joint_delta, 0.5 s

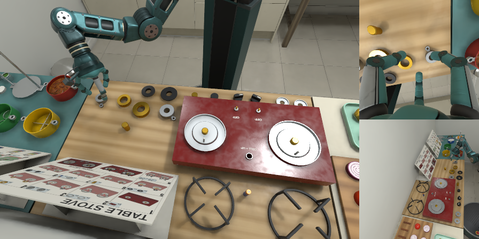R joints 24 38 80 48 -114 95, 569 -128 107, 15 1 -99, -17 -98 -4, 60, tips 0 -41 153, 32 19 153, -32 19 152. Torso joints 709. Base. Camera 680 435 654, -33 -38 -87, -65 75 -8

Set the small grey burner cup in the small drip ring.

R530628130398528247489t500504500i499499500m501500500
